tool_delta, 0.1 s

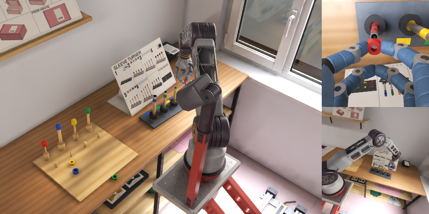R 199 1269 1720, 0 100 -1, -70 0 -72, 12, tips 18 -15 145, 18 13 145, -18 4 141, -18 -5 142. Base. Camera 1425, 4 65 76, 100 -6 0

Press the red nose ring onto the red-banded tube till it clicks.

R507499501500500500488t500527486i500464478m500473482r500527482 B500500500
